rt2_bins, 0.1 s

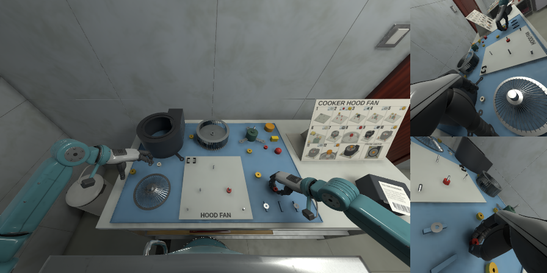R 346 -302 822, 0 0 -100, 87 49 0, 12, tips 15 34 124, 24 60 125, 7 61 125. L 398 274 903, 0 0 -100, -62 78 0, 96, tips 15 12 123, 21 -106 124, 4 -106 125. Base. Head 0 49. Camera 131 0 1405, 66 0 -75, 0 -100 0

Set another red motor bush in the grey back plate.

0 128 128 129 128 128 128 255 128 128 128 128 128 128 128 128 128 128 128 128 128 128 128 0 128 128 128 128 128 128 128 128 128 128 128 128 128 128
